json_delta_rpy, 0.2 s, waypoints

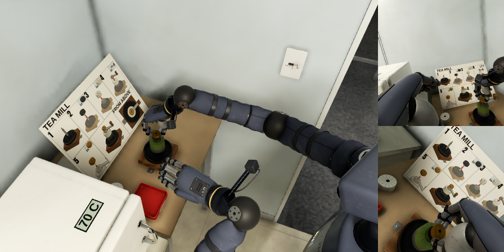R 726 -184 147, 0 -1 -100, 94 34 0, 21, tips 15 29 124, 24 66 125, 6 66 125, -9 40 61, -21 39 54. L 480 -7 333, 52 -42 -74, -85 -26 -45, 96, tips 15 12 123, 21 -106 124, 4 -106 125, -13 -107 122, -28 -104 102. Camera 211 401 1109, 35 -54 -77, -84 -54 0

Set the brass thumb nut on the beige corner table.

{"right": {"position": {"x": 0.3, "y": 0.0, "z": 3.8}, "rotation": {"roll": 0.3, "pitch": -0.4, "yaw": 5.5}, "grip": 0.07, "thumb": {"thumb_x": 1.0, "thumb_y": 17.4, "thumb_z": -5.0}, "index": {"index_x": -1.2, "index_y": -7.7, "index_z": -2.0}, "middle": {"middle_x": 0.3, "middle_y": -9.0, "middle_z": -3.0}, "ring": {"ring_x": 0.0, "ring_y": 0.1, "ring_z": -2.3}, "little": {"little_x": 0.1, "little_y": 0.0, "little_z": -1.5}}, "left": {"position": {"x": -0.1, "y": 0.4, "z": 0.0}, "thumb": {"thumb_x": 0.0, "thumb_y": -0.1, "thumb_z": 0.0}}}
